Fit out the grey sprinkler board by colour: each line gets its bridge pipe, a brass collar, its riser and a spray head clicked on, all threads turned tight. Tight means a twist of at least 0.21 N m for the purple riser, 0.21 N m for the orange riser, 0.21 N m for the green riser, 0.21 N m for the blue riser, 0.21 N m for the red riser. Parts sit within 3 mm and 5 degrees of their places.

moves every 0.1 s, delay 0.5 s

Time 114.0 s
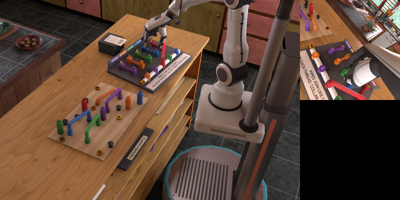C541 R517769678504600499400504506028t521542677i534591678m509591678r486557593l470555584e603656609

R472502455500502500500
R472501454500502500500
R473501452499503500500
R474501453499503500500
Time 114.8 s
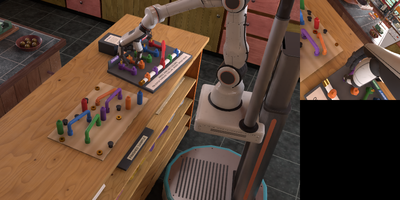C541 R491770642512599499402512513028t521542677i534591678m509591678r486557593l470555584e600656604

R480501450499502502500
R482502451499503502500
R483502450500503502500
R484501449500502502500
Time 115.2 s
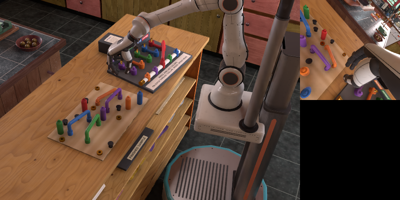C541 R479771622513599498402513517028t521542677i534591678m509591678r486557593l470555584e595657602

R485501449499502502500
R487501449499503503500
R488501447500503503500
R490501448500502504500
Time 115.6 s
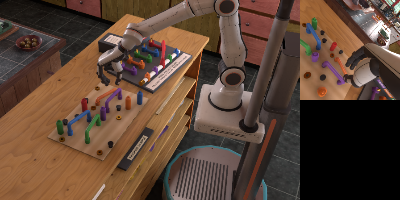C541 R469773597511599498403511521028t521542677i534591678m509591678r486557593l470555584e587659598

R491501448500501504500
R491501448500501503500
R492502450500502503500
R493503453499502503500
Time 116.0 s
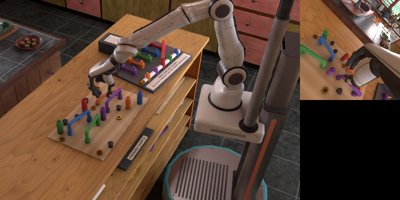C541 R461773574508600499404508525028t521542677i534591678m509591678r486557593l470555584e580661591

R495503464499502503500
R497502477500501503500
R499501490
hold
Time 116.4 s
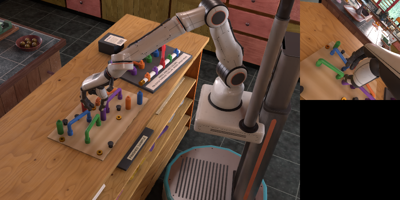C541 R456774552504600500404504528028t521542677i534591678m509591678r486557593l470555584e574665583

hold
hold
R501499501
hold
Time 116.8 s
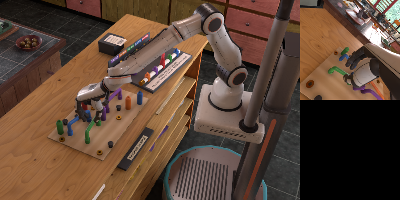C541 R453776540501600500404501529028t521542677i534591678m509591678r486557593l470555584e570668578

hold
R502498502
hold
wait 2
R501508501500501500500
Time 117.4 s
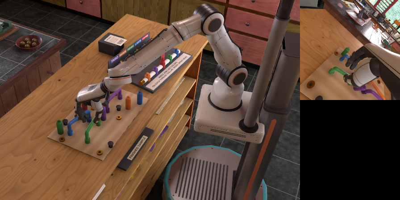C541 R453776540500600500404500529028t521542677i534591678m509591678r486557593l470555584e570668578

R500516501
R501520501
R501515501
R501509501
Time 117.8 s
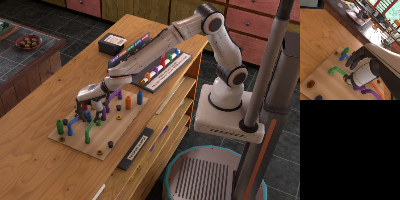C541 R453776541500600500404500529028t521542677i534591678m509591678r486557593l470555584e570668578

hold
hold
hold
hold
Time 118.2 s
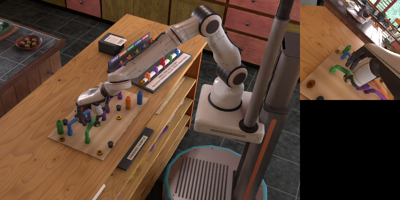C541 R453784541501600500405501530028t521542677i534591678m509591678r486557593l470555584e568670576

Rt500504500i500497500m500496500
Rt500506500i500494500m500494500
Rm500494500
Rt500505500i500494500m500494500
Rt500505500i500494500m500494500
Rt500502500i500494500m500494500
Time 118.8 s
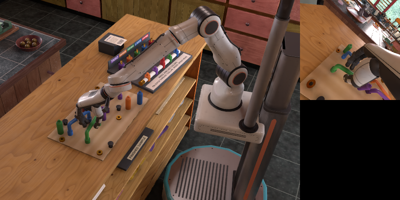C541 R453784541500600500405500530027t521542677i534590678m509590678r486557593l470555584e567670576

Rt500503499i499498499m500498499
Rt501515495i498495497m499494496r500500498l500500498
Rt503527491i498490496m499490494r500500496l501500496
Rt504533487i497485494m499485492r500500496
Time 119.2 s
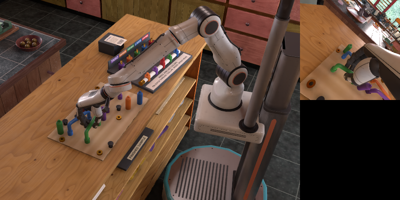C541 R453784541500600500405500530014t521548677i534584678m509583679r486557593l470555584e567670576

R501497501t504531488r500500496l501501496
R501487501r500500496l501501496
R502474501r500501496
R503461504r500501496l500501497
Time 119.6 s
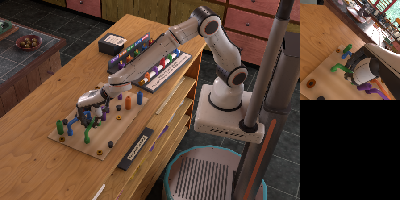C541 R453784541500600500405501530011t521549677i534582678m509581678r486557591l470555583e567670576

R504453508r500501496l500501497
R507452516
R512457524500502500500r499501497l500501497
R517465534500507500500
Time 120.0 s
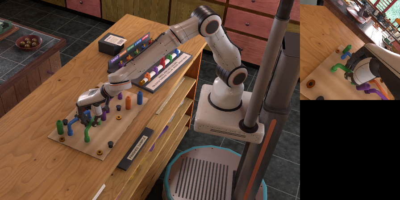C541 R453779541500600500405500530010t521550676i533582678m510581678r486557586l470557578e569669577

R519473541500512499500m498484493r499502498l500501498
R521483545500513499500
R522491547501512500500
R523497549501511500500t503530488r500502499l500501500
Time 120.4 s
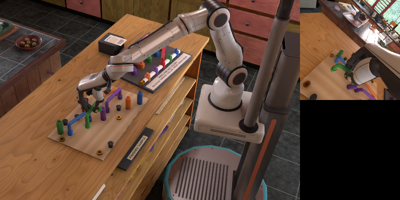C541 R456760547500600500405500531010t521550676i533582678m510581678r486558582l470558574e579663583

R523500550501511499500
R523501550501511499500
R523502550501511499500
R523502550501511499500
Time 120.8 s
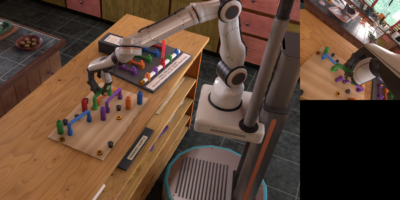C541 R465752565499600499412500547010t521550676i533582678m509581678r486559580l469559573e590658590

R523502550502511499500
R523502549502511500500
R522502549501511500500
R522501550501511500500
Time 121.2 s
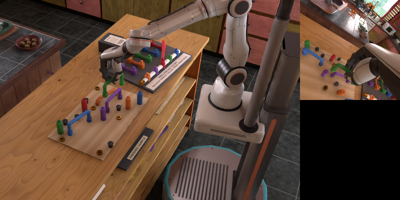C541 R476752586499600499421500561010t521550676i533582678m509581678r486561580l469560572e601656595

R523501550502511499500
R523502550502511499500
R522502549501511500500
R523502549501511500500
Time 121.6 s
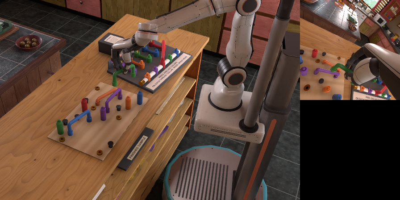C541 R486753607499600499431500573010t521550676i533582678m509581678r486561580l469560572e610655598

R523502550502511499500
R522502549502511499500
R522502549502511500500
R523502549502511500500
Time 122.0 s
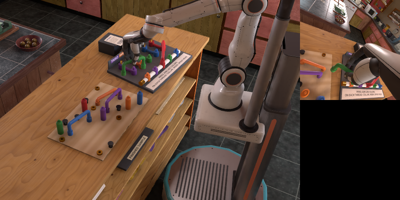C541 R495753625499600500442500582010t521550676i533582678m509581678r486561580l469560572e616655598

R523502550502512499500
R523502550502511499500
R522504549502510500500
R523507549501510500500
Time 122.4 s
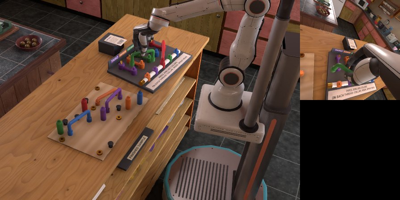C541 R506754648499600500458499591010t521550676i533582678m509581678r486561580l469560572e620656595

R521510547501510500500
R519518542502511500500
R516525535502510499500
R511526523502506499500
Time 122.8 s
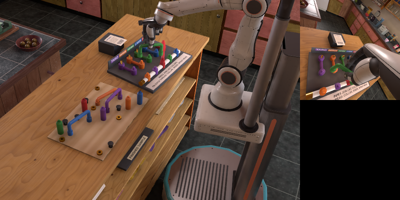C541 R517755669499600501473499596010t521550676i533581678m509581678r486561580l469560572e618655594

R505520510
R502512502
hold
hold
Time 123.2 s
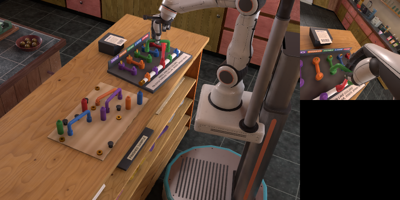C541 R525761685499600500486499599010t521550676i533581678m509581678r486561580l469560572e613655597

Rt502530489i498486495m498484492
hold
hold
R500500499
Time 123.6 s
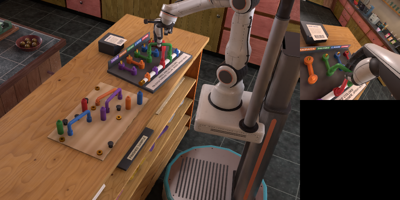C541 R527768689499600502489498599010t521550676i533581678m509581678r486561580l469560572e608655601

hold
hold
R500500500
hold
hold
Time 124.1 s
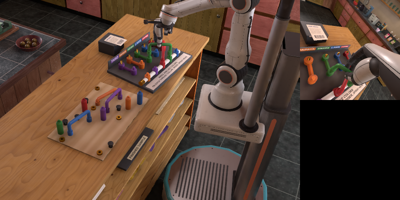C541 R527768689500600502489498599010t521550676i534581678m508581678r486561580l469560572e608655601

R500500499501500499500
R499501499501500497500
R499502499501500497500
R500504500
R501505500
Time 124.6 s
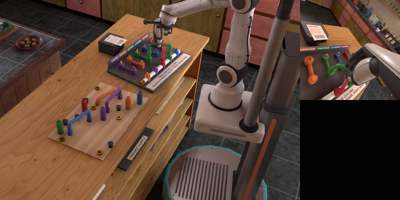C541 R527769689500600502489498599010t521550676i534581678m508581678r486561580l469560572e608655601

R501505500
R500506500
R500507500
R501507500
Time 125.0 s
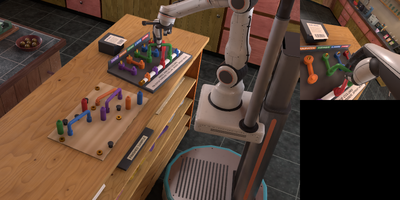C541 R527770689503600503489497599010t521550676i534581678m508581678r486561580l469560572e606655602

R500507499
R500507499
R500507500
R500507500
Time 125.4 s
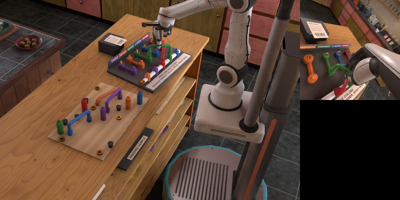C541 R527772689503600503489497599010t520550676i534581678m508581678r486561580l469560572e605656603

R500500500
hold
R500500500
hold
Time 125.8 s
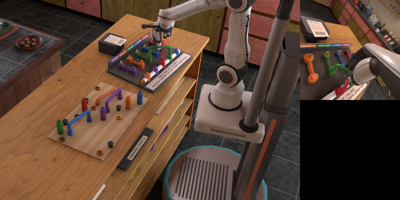C541 R527774689503600503489497599010t520550676i534581678m508581678r486561580l469560572e604656603

hold
hold
Rt501523492i498490496m500488494
Rt500508498i499497499m500496498
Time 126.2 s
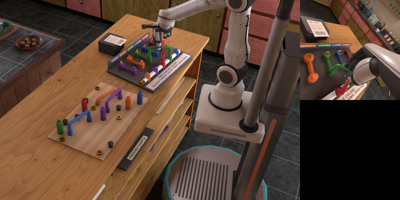C541 R527774689503600503489497599010t520550676i534581678m508581678r486561580l469560572e604656603

Rt500499500i500501500m500501500
Rt500499500i500501500
Rt500498500i500502500m500502500
Rt500498500i500502500m500502500
Rt501495500i500506500m500507500r500499502l500499502
Rt501494500i500507500m500507500r500500505l500500504
Rt501496500r500499506l501498505
Rr500495506l502497508
R501498499r500496506l501497506
R500489498m501500499r500499506l501498505
R497479495500499500500r500501505l500500503
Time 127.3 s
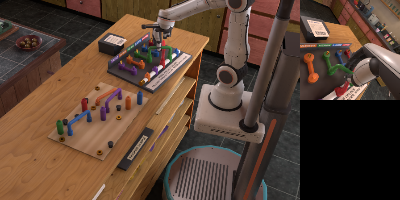C541 R527774689503600503489497599022t520544677i534587678m508587678r486560581l468559574e604656603

R490475482500496500500r500500503l501500502
R482477469500493500500r500500502
R477484460499493500500
R474493456499493499500
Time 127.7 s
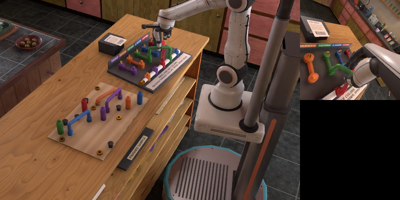C541 R527772689503600503489497599028t521541677i533591678m508591678r486556590l469556582e605656602

R472499454499493500500
R473502454498494500500
R473504454498493500500
R473505454498492500500
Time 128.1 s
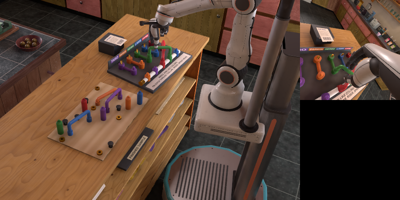C541 R521763680502600504482496598028t521541677i534591678m509591677r486557594l470556584e610655599

R473506454498492501500
R473505455498493501500
R473505456498493500500
R473505455498493500500
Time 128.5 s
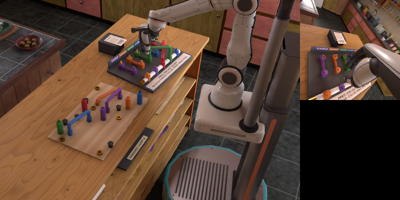C541 R509763661503600504473497596028t521541677i533591678m509591677r486557594l470556584e610655598

R473506454498492501500
R474505455498492501500
R474504455498493501500
R473505454498493501500
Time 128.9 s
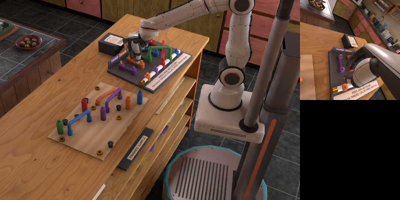C541 R494765639502600504461498592028t521541677i534591678m509591677r486557594l470556584e602656599

R474505456498492500500
R474505456498492500500
R473505456498493501500
R473505455499493501500
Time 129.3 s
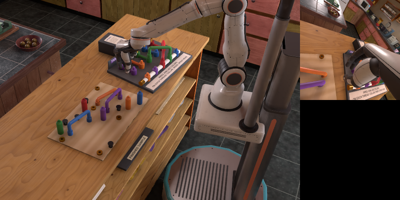C541 R482767620502600503451498587028t521541677i534591678m509591677r486557594l470556584e593657597

R474504455499492501500
R474504455498492501500
R474504456498493501500
R473504455498493501500
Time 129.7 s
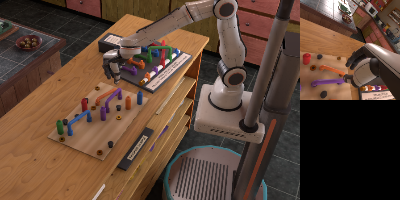C541 R469769600502600502442500582028t521541677i534591678m509591677r486557594l470556584e583660592

R474504456499493501500
R474504456499494501500
R475505457499495501500
R476505460498494502500
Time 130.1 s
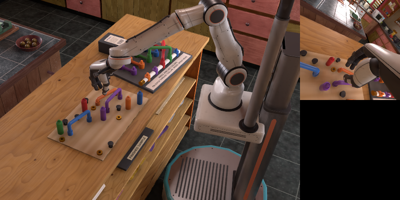C541 R457771581502600501434500575028t521541677i534591678m509591677r486557594l470556584e572665586

R481505469498494502500
R487504479499494501500
R494503490499496501500
R499500498
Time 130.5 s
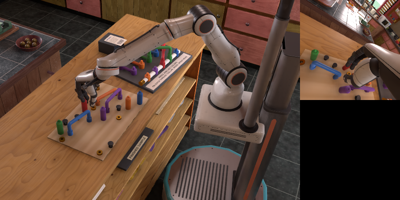C541 R444774561502600501427500568028t521541677i534591678m509591677r486557594l470556584e561673578

hold
hold
hold
hold
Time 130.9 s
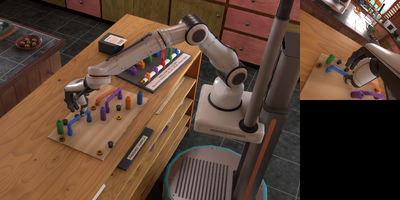C541 R438776551501600501422500562028t521541677i534591678m509591677r486557594l470556584e556679574

hold
R502498502
hold
hold
hold
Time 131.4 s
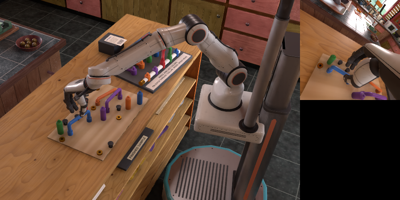C541 R438776551500600500422500562028t521541677i533591678m509591677r486557594l470556584e556678574

R500508500500499500500
R500516500
R501520500
R501515501
R502508501499500500500
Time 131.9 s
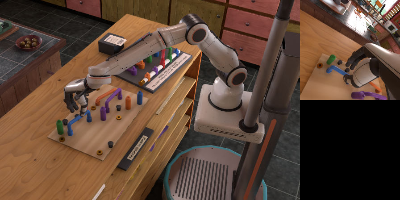C541 R438776552500600500422500562028t521541677i534591678m509591677r486557594l470556584e557678574

hold
R501498501
R501499501
Rt500503500i500498500m500498500
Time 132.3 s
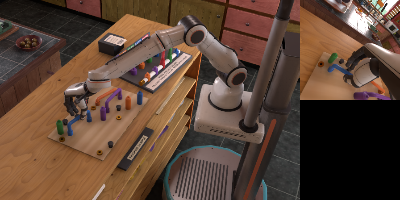C541 R437782551501600500421500562028t521541677i533591678m509591677r486557594l470556584e555680574

Rt500506500i500495500m500496500
hold
Rt500505500i500495500m500496500
Rt500505500i500495500m500496500
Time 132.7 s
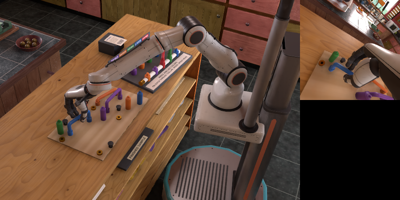C541 R438784551501600499421501562028t521541677i534591678m509591677r486557594l470556584e555680574

Rt500505500i500495500m500496500
Rt500500499i500499500m500496501
Rt501506498i500497499m500498499
Rt502518494i498492497m499494497r500501497l500500497
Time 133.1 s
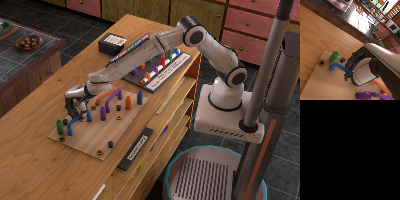C541 R438784551501600499421501562018t521547677i534586678m509587677r486557594l470556584e555680574

Rt503529490i498487495m499490494r500500496
R501497501t503531488i497485494m499487493r500500496l501500496
R502487501r500500496l501501496
R502474503m499487494r500500496
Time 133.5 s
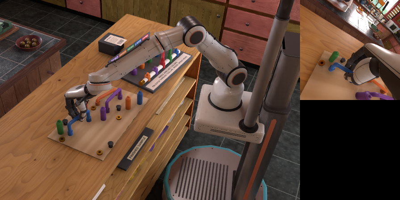C541 R438784551501600499421501562014t521548677i534583678m509583678r486557594l470556584e555680574

R506462509r500501496l501501497
R512458518500501500500t504529489r500501496l500501497
R519462529500504500500
R523469538501507500500r499501496l500501497
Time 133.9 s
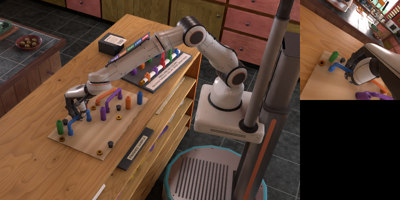C541 R438782551501600499421501562010t521551676i534582678m509583677r486557589l470556580e555679574

R526478542501508499500
R528485545500507499500r499501497l500501497
R529490547500507499500
R530493548501507499500r500502498
